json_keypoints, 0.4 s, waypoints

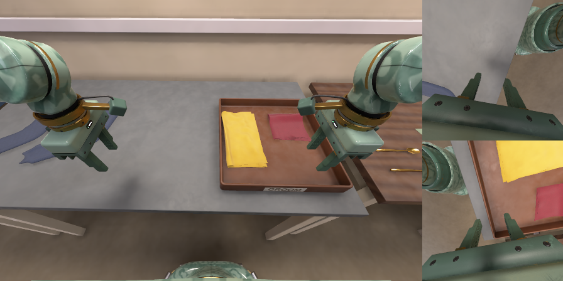R 382 -253 163, 0 0 -100, 100 -1 0, 50. L 382 246 163, 0 0 -100, -100 0 0, 50. Base. Head 0 52. Camera 175 -1 486, 62 0 -79, 0 -100 0
{"right": {"points": [382.4, -252.5, 282.8, 347.3, -252.3, 162.9, 417.1, -252.7, 162.8]}, "left": {"points": [381.6, 246.5, 283.2, 346.8, 246.2, 163.2, 416.4, 245.9, 163.2]}, "base": [0.0, 0.0, 0.000], "head": [0.000, 0.906]}

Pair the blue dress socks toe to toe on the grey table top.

{"right": {"points": [382.5, -251.9, 283.0, 347.3, -251.8, 163.1, 417.2, -252.2, 162.9]}, "left": {"points": [381.7, 247.2, 283.1, 346.9, 246.7, 163.1, 416.5, 246.4, 163.1]}, "base": [26.5, 70.4, 0.049], "head": [0.002, 0.908]}
